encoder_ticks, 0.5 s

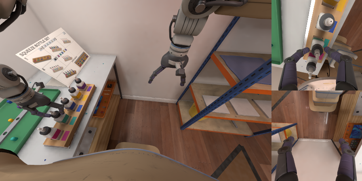R joints 121 5 -103 84 -84 31 77, 397 -100 1070, 0 0 -100, 0 100 0, 126, tips 0 -74 146, 0 74 147. L joints 127 -11 116 141 52 9 -105, 230 412 969, 0 0 -100, 34 -94 0, 41, tips 0 29 145, 0 -29 146. Torso joints 516. Base. Camera 95 9 1378, 61 7 -79, 11 -99 0
3428,2101,878,2999,1096,2400,2927,126,0,-74,146,0,74,147,3496,1921,3369,3655,2638,2155,854,41,0,29,145,0,-29,146,516,0,0,2048

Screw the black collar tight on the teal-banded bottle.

3428,2101,877,2999,1096,2401,2927,126,0,-74,146,0,74,147,3492,1919,3362,3657,2646,2153,1610,41,0,29,145,0,-28,146,516,0,0,2048
